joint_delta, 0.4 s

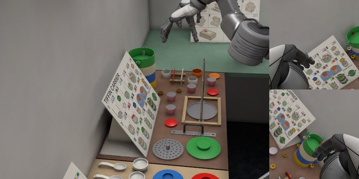R joints 64 75 -40 117 81 -74 31, 638 -281 328, -1 0 -100, 90 45 -1, 83, tips 11 1 134, 25 100 136, 6 101 135, -11 101 131. L joints 99 51 -69 112 73 -89 83, 650 61 396, 0 0 -100, -100 0 0, 104, tips 9 10 133, 25 -112 135, 6 -113 135, -11 -113 131. Torso joints 699. Base. Camera 539 1319 950, 21 -82 -53, -98 -20 -7

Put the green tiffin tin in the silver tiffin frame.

R538374450346453514414472t501515500i500489500m500490500r500490500 L500500501501501499501500 B500500500
